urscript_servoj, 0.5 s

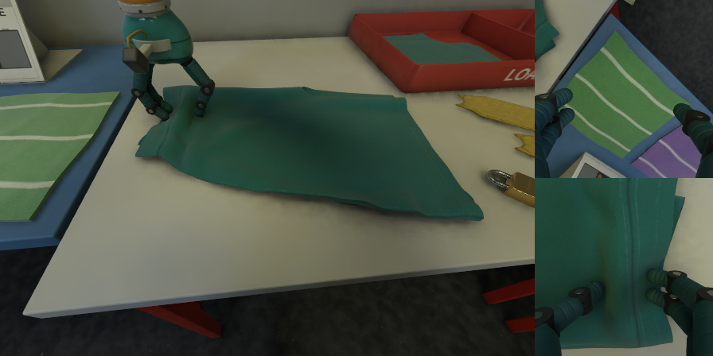R joints 85 8 -75 39 79 -77 -26, 555 31 819, 4 0 -100, 27 96 1, 42, tips 0 -29 144, 12 31 145, -12 30 146. L joints 74 69 -49 99 92 -102 -16, 460 291 1027, -1 -1 -100, -48 88 0, 105, tips 0 62 146, 12 -61 147, -12 -61 147. Torso joints 487. Base. Head -16 50. Camera 181 -21 1039, 62 -18 -77, -27 -96 0
servoj([1.4800, 0.1345, -1.3080, 0.6832, 1.3816, -1.3430, -0.4509]) # right
rq_move(169) # right
set_thumb([0.000, -0.029, 0.144]) # right
set_index([0.012, 0.031, 0.145]) # right
set_middle([-0.012, 0.030, 0.146]) # right
servoj([1.2863, 1.2059, -0.8573, 1.7262, 1.6125, -1.7802, -0.2741]) # left
rq_move(43) # left
set_thumb([0.000, 0.062, 0.146]) # left
set_index([0.012, -0.061, 0.147]) # left
set_middle([-0.012, -0.061, 0.147]) # left
set_torso([0.487])
set_base([0.000, 0.000, 0.0000])
set_head([-0.2782, 0.8739])

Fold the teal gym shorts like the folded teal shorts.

servoj([1.4664, 0.1643, -1.3094, 0.7349, 1.3750, -1.3337, -0.4307]) # right
rq_move(233) # right
set_thumb([0.000, -0.015, 0.142]) # right
set_index([0.012, 0.016, 0.144]) # right
set_middle([-0.012, 0.016, 0.144]) # right
servoj([1.2891, 1.2074, -0.8554, 1.7270, 1.6132, -1.7815, -0.2737]) # left
set_index([0.012, -0.060, 0.147]) # left
set_middle([-0.012, -0.060, 0.147]) # left
set_base([0.000, 0.000, 0.0001])
set_head([-0.2761, 0.8721])
